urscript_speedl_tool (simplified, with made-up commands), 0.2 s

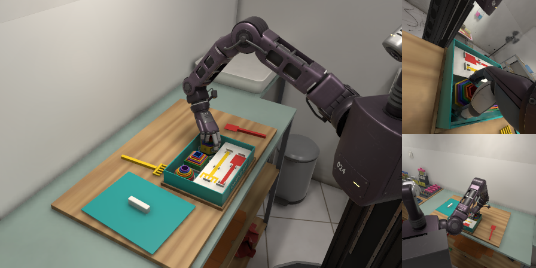R 64 711 945, 0 100 0, 51 1 -86, 56, tips 13 4 105, 20 72 105, 5 73 105, -8 36 47, -18 35 42. Base. Camera 773, 3 58 81, 100 -5 0

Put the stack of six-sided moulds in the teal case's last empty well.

speedl(in_tool([0.000, 0.000, 0.025, 0.00, 0.00, 0.02]), a=5)
rq_move(125)
set_thumb([0.000, 0.000, 0.000])
set_index([0.000, 0.000, 0.000])
set_middle([0.000, 0.000, 0.000])
set_ring([0.000, 0.000, 0.000])
set_little([0.000, 0.000, 0.000])
set_base([0.000, 0.000, 0.00])
